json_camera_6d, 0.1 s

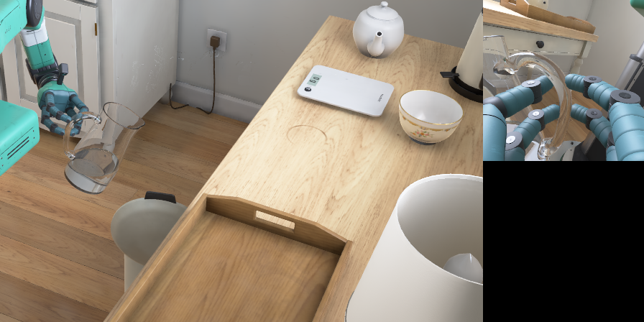R -407 -85 1793, 42 62 -66, -82 -5 -56, 10, tips 17 -17 147, 18 9 145, -18 13 146, -18 -10 146. Camera 1773, 9 -80 -60
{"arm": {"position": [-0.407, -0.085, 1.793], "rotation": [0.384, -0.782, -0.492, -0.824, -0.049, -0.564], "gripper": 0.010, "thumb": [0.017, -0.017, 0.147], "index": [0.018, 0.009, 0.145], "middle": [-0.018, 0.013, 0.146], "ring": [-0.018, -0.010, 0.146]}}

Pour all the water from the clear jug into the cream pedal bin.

{"arm": {"position": [-0.409, -0.081, 1.796], "rotation": [0.376, -0.782, -0.496, -0.827, -0.042, -0.560], "gripper": 0.000, "thumb": [0.021, 0.016, 0.128], "index": [0.011, -0.021, 0.126], "middle": [-0.024, -0.029, 0.115], "ring": [-0.026, 0.017, 0.132]}}
